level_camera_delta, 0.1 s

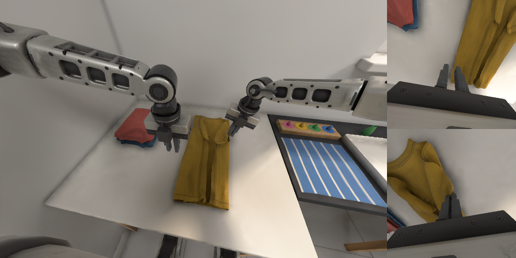R 160 392 376, -20 98 4, 90 20 -37, 4. L -64 327 249, 0 100 0, 98 0 -18, 16. Base. Camera 440, 0 70 71, 100 0 0

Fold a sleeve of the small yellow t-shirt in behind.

R499496500500500499503 L500500500500500500500 B500500500
